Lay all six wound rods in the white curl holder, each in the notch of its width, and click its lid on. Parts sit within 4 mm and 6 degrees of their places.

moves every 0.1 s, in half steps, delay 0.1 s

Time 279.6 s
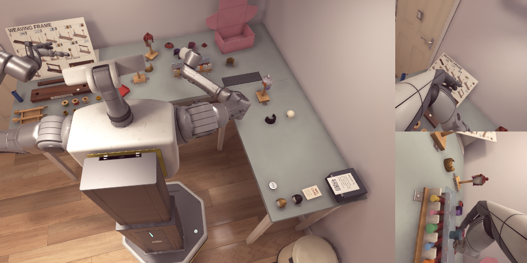C557 R496766548540571558420496560010t516533634i517569635m507548568r489547560e550740438 L353690480557543570581486443104t509510633i525388635m506387635r489387631e294704371

R500502500500502500500
R498504502
R498506502500502500500
R500506500
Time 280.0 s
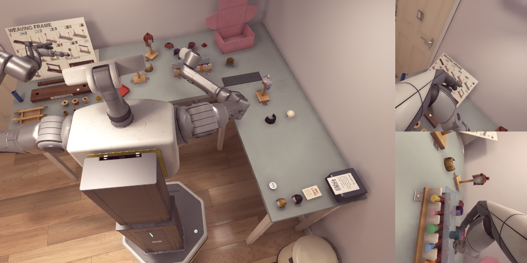C557 R495767549541571557421496561010t516533634i517569635m507548568r489547560e549741438 L353690480557543570581486443104t509510633i525388635m506387635r489387631e294704372

R500506498
R502506498
R502506498
R502504498
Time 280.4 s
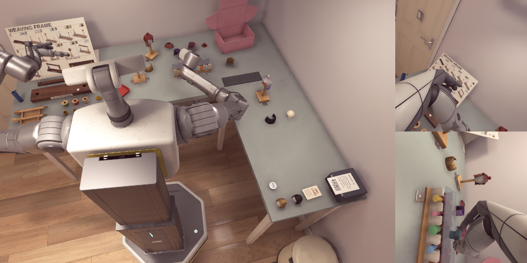C557 R495769549541571557421496561010t516533634i517569635m507548568r489547560e549742438 L353690480557543570581486443104t509510633i525388635m506387635r489387631e294704371

R502504498
R502504498
hold
hold
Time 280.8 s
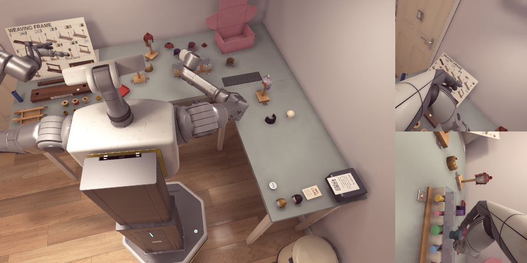C557 R495770549541571558421496561010t516533634i517568635m507548568r489547560e548742437 L353690480557543570581486443104t509510633i525388635m506387635r489387631e294704371

R502500498t502515496i502484495m500500501r500500501
R502502498t504527490i504473489m500500502r500499502
R502506498t505538483i507463481r500500501
R502512498t505538483m499500500
R500518498498500500500t505538483
R500522498t505538483r500500499
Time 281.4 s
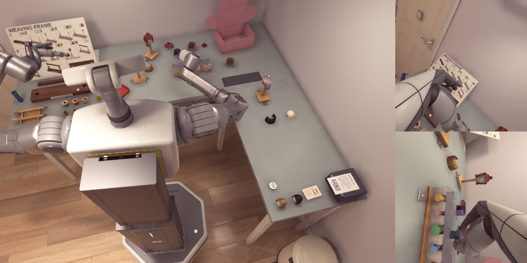C557 R495771549541571558421496561008t516534634i517568635m507548569r489547561e548743437 L353689479557543570581486443104t509510633i525388635m506387635r489387631e294704372

R502526498t505538482i507463481
R502528498t505538482m500500499
R502528498t505538482
Rt504538482
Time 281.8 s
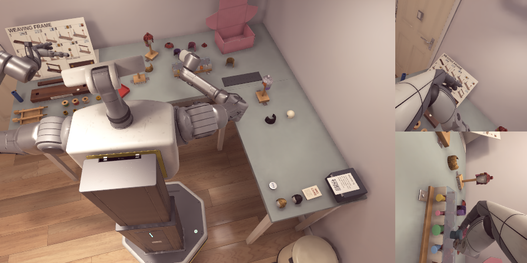C557 R495771549541570558421496561008t516534634i517568635m507548568r489546560e547743437 L353689479557543570581486443104t509510633i525388635m506387635r489387631e294704372

Rt504538482
Rt504538482
Rt504538482
R500518498t504538483
R500510498t504538483
R500502498t504538482e506492504
R500496496t505538482
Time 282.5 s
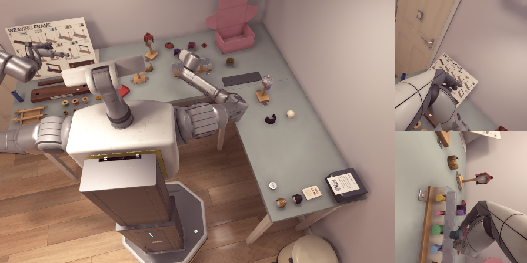C557 R495771549541571557421497561008t516533634i517567635m507548567r489546560e548742438 L353690480557543570581486443104t509510633i525388635m506387635r489387631e294704372

R500494496t505538482
R500492496t505538483i507463481
Rt505538483
Rt505538483
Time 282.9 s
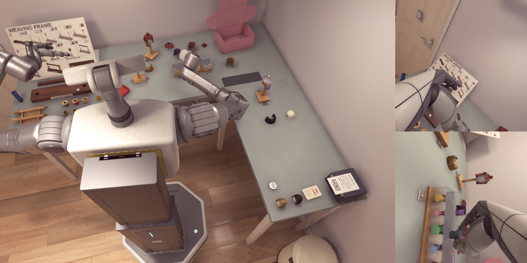C557 R495770549541571557421497561008t516534634i517568635m507548567r489546560e549742438 L353690480557543570581486443104t509510633i525388635m506387635r489387631e294704372

Rt504538482
Rt504538482
Rt503529489i505471488
R500494498t501510497i502490497
R500496498t500499500i499500500
Ri499500500
R500496496
R502486496i500500499
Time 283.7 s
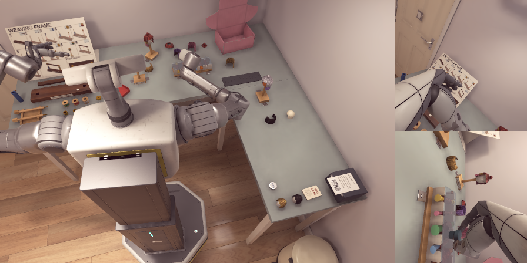C557 R495770549541571557421497561012t515531634i517569636m507548567r489546560e549741438 L353689480557543570581486443104t509510633i525388635m506387635r489387631e294704371

R502474498t500499499i500502499
R502460496t499494500i499506500m500500502r500499502
R500448492t498491500i499510500m500499505r500499506
R498436482t498489501i499512501m500499506r500497507
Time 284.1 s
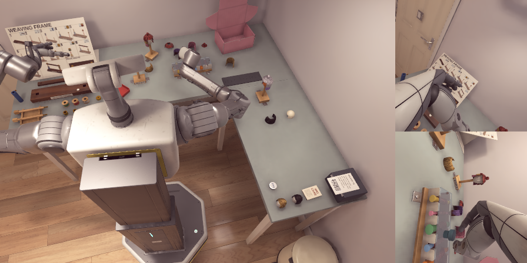C557 R495765549541571557421497561014t515530633i517571635m507548568r489546561e550739439 L353690480557543570581486443104t509510633i525388635m506387635r489387631e294704371

R494432466t498489500i500512500m500500507r500498507
R490436448t498489500i500511500m500500507r500499505
R488446434t498489500i500511500m500500506
R488460434t498489500i500511500r500500502
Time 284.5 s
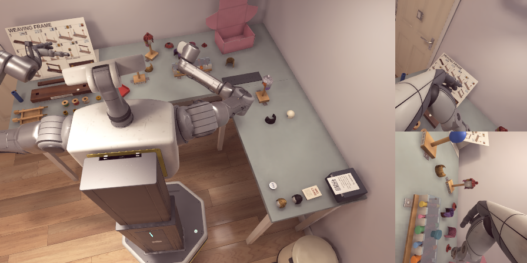C557 R493749540541571557420496561036t513515634i516588635m507547577r489543570e555735439 L353690480557543570581486443104t509510633i525388635m506387635r489387631e294704371

R488470442i501507500
R492478452i500503500
R494484464
R498490480
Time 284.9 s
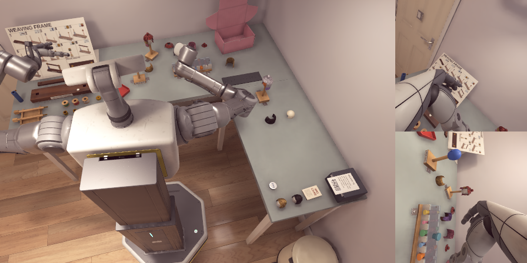C557 R490743528541571557420497561050t511506634i516596635m507547580r489543571e557736437 L353690480557543570581486443104t509510633i525388635m506387635r489387631e294704372

hold
hold
hold
hold
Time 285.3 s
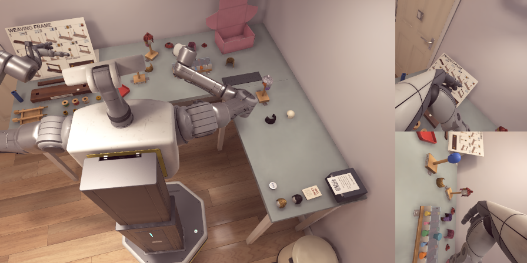C557 R490743527541571557421497561050t511506634i516596635m507547580r489543571e557736437 L353690480557543570581486443104t509510633i525388635m506387635r489387631e294704372

hold
hold
hold
hold
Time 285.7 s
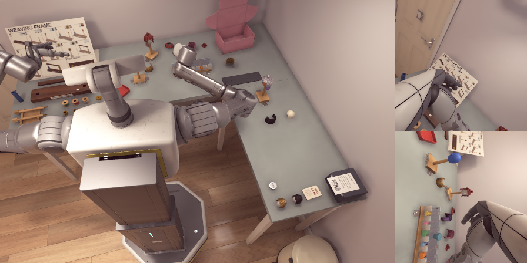C557 R490743527541571557421497561050t511506634i516596635m507547580r489543571e557736437 L353690480557543570581486443104t509510633i525388635m506387635r489387631e294704372

hold
hold
hold
hold
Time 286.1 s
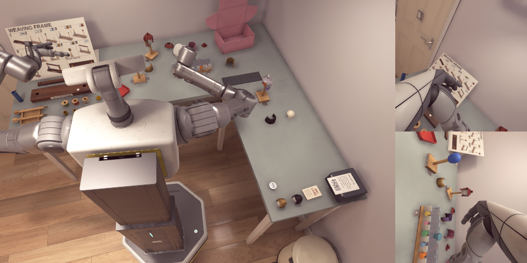C557 R490743527541571557421497561050t511506634i516596635m507547580r489543571e557736437 L353690480557543570581486443104t509510633i525388635m506387635r489387631e294704372

done
